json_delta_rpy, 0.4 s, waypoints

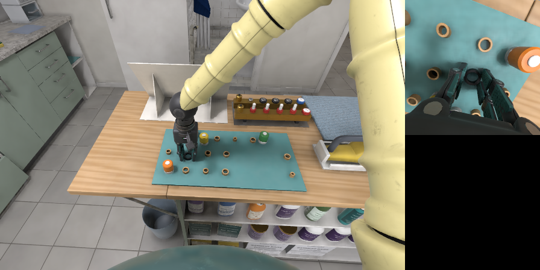R 611 34 29, 0 0 -100, 8 100 0, 33. Base. Camera 131 -3 623, 70 -3 -72, -4 -100 0

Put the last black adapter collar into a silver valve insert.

{"arm": {"position": {"x": 0.3, "y": -0.4, "z": 9.8}, "rotation": {"roll": 0.0, "pitch": 0.2, "yaw": -0.2}, "grip": 0.00}, "base": {"forward": 0.7, "left": 0.1, "turn_left": 0.0}}
